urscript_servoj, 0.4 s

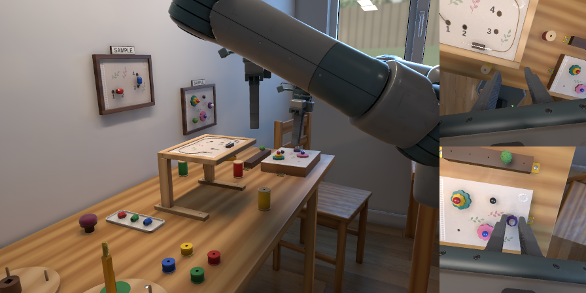R joints 102 41 -97 105 -85 84 -133, 617 -201 76, 10 3 -99, 28 -96 0, 25. L joints 126 36 -106 110 119 -87 108, 523 158 213, 0 0 -100, 63 -77 0, 51. Torso joints 554. Base. Camera -62 858 380, 70 -67 -25, -70 -72 -3
servoj([1.7828, 0.7153, -1.6896, 1.8359, -1.4892, 1.4733, -2.3152]) # right
rq_move(205) # right
servoj([2.1998, 0.6208, -1.8470, 1.9132, 2.0788, -1.5107, 1.8899]) # left
rq_move(154) # left
set_torso([0.554])
set_base([0.000, 0.000, 0.0000])

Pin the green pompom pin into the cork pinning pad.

servoj([1.7713, 0.5089, -1.6882, 1.4867, -1.4616, 1.4809, -2.4591]) # right
rq_move(189) # right
